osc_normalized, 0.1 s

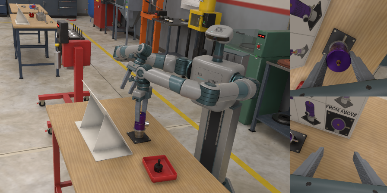R 512 -308 194, 43 -7 -90, -16 -99 0, 80. L 601 -88 127, 0 0 -100, -97 -26 0, 57. Base. Camera 1652 908 850, -68 -63 -38, -70 71 8

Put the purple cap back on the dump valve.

[0.000, 0.000, 0.000, 0.000, 0.000, 0.000, -0.25, 0.000, 0.000, 0.000, 0.000, 0.000, -0.331, 0.26, 0.000, 0.000, 0.000]
